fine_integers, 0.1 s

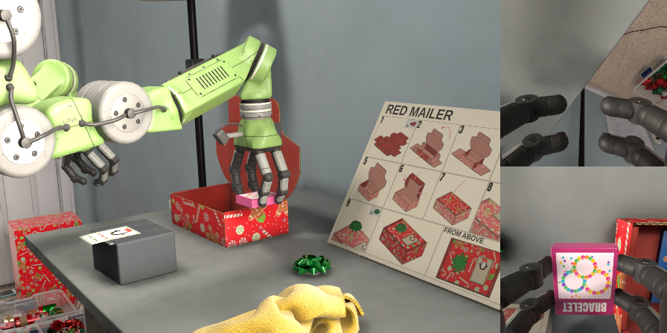R 551 -311 866, 0 0 -100, 36 93 0, 51, tips 18 -32 146, 18 35 146, -18 34 147, -18 -33 146. L 541 123 860, 36 2 -93, -5 100 0, 27, tips 18 21 130, 18 -22 130, -18 -21 131, -18 21 131. Base. Camera -498 -1027 1169, 80 56 -19, 57 -82 -5
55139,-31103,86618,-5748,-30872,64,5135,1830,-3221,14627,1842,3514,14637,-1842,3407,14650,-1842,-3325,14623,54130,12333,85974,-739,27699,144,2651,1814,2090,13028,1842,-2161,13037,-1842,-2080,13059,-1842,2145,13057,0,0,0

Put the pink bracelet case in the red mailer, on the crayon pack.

57753,-26258,86627,-5996,-30917,-13,3641,1830,-1549,14232,1842,1084,14071,-1842,876,13988,-1842,-841,13956,54138,12345,85958,-733,27702,142,2697,1815,2093,13027,1842,-2222,13044,-1842,-2089,13004,-1842,2117,12999,-5,-9,1
